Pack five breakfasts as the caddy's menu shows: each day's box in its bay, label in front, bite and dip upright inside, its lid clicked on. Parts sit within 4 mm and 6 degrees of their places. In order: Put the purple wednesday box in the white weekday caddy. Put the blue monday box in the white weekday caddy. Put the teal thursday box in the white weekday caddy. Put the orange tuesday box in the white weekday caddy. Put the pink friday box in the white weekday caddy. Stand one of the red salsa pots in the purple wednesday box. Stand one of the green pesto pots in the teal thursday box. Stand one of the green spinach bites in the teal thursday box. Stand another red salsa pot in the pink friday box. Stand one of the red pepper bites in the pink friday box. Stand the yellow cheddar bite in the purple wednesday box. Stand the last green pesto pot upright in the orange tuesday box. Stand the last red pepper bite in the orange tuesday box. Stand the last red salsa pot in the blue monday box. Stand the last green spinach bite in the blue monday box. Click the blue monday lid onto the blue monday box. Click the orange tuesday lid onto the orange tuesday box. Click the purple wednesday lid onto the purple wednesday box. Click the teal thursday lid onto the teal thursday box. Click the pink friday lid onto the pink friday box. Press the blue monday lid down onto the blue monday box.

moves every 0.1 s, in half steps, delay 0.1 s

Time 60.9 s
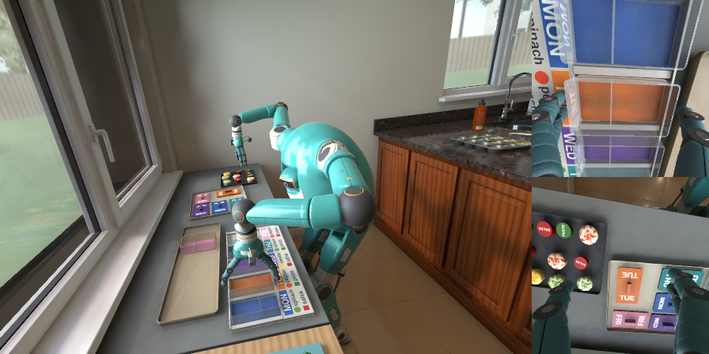C519 R452606621500600500534500406126t500425646i512574647m488574647e519540654 L476642411497600499401497485126t500584640i512418642m488418642e547574387

hold
hold
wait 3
L500486500
L500470500501500499500
L500444500503500497500
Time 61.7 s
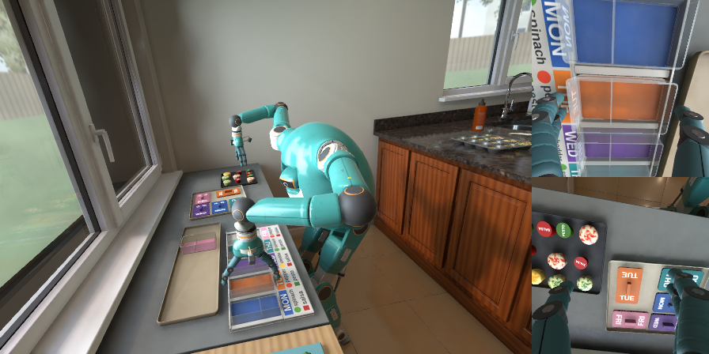C519 R452606621500600500534500406126t500425646i512574647m488574647e519540654 L476638412498600499401498485126t500583641i512418642m488418642e547573387

L493426504
L468430531500500497500
L442448561503500497500
L422472583
L411492592
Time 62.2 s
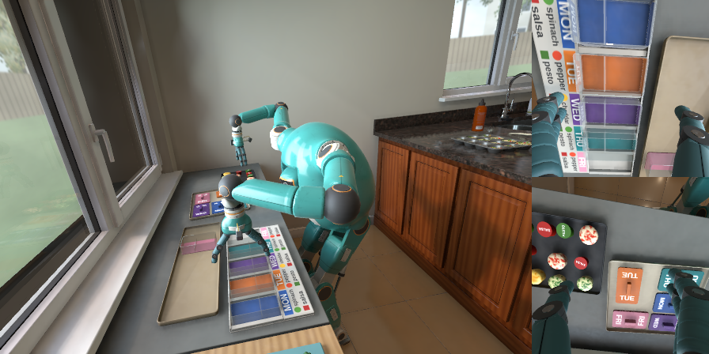C519 R452606621500600500534500406126t500425646i512574647m488574647e519540654 L465623423500600501401500485126t500583641i512418642m488418642e531574390

L407500599
L407500599500498500500
L407500599
L408502597500500500500
L408502597
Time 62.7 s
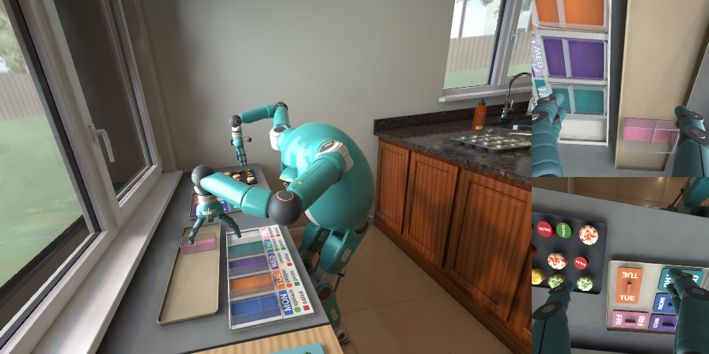C519 R452606621500600500534500406126t500425646i512574647m488574647e519540654 L439623450501600500401500485126t500583641i512418642m488418642e499580409

L412502596
L422502586
L434502570501502501500
L456502546
L475502526500500500500
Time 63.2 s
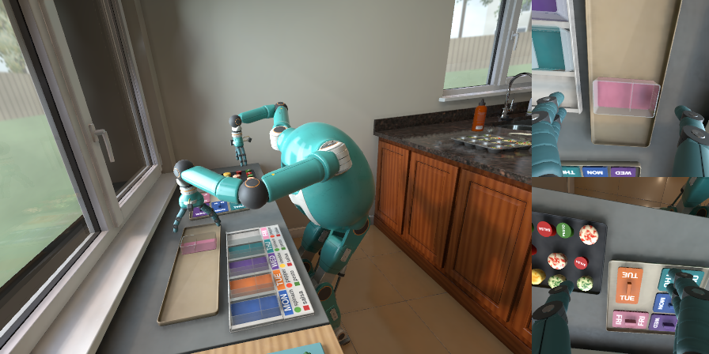C519 R452606621500600500534500406126t500425646i512574647m488574647e519540654 L419623470500600500401500486126t500583641i512418642m488418642e482578431

L489500512
L496500504
L499500501
L499500501
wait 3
L499514499
